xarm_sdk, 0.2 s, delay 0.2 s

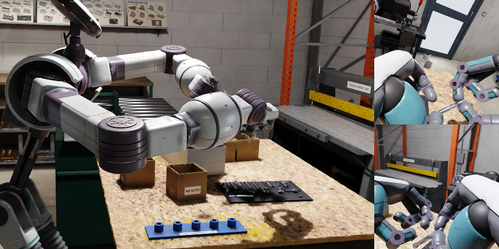R 740 -93 239, -4 61 -79, 78 52 36, 0, tips 24 46 132, 27 68 135, 9 55 79. L 727 -60 223, 24 -76 -60, -95 -32 2, 7, tips 25 -38 133, 26 -78 135, 9 -54 92. Base. Camera 481 -1726 615, 1 98 -21, 100 0 4
right.set_servo_cartesian([740.3, -92.6, 238.8, 155.7, -29.8, 136.3])
right.set_gripper_position(0)
right.move_thumb(24.2, 45.7, 132.3)
right.move_index(27.5, 68.1, 134.9)
right.move_middle(8.6, 54.8, 78.8)
left.set_servo_cartesian([727.3, -60.0, 223.2, 178.1, -52.8, -69.8])
left.set_gripper_position(53)
left.move_thumb(24.6, -38.4, 133.3)
left.move_index(26.1, -78.2, 135.3)
left.move_middle(8.7, -54.2, 92.4)
base.move(0.0, 0.0, 0.0)

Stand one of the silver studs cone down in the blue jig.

right.set_servo_cartesian([716.0, -137.5, 232.5, 157.5, -25.7, 141.2])
right.move_thumb(25.4, 52.3, 129.3)
right.move_index(28.7, 61.6, 131.7)
right.move_middle(8.6, 54.8, 78.6)
left.set_servo_cartesian([718.6, -43.2, 219.5, 178.8, -44.2, -87.6])
left.set_gripper_position(49)
left.move_thumb(24.7, -38.5, 133.3)
left.move_index(26.7, -77.3, 135.3)
left.move_middle(8.7, -54.4, 92.5)
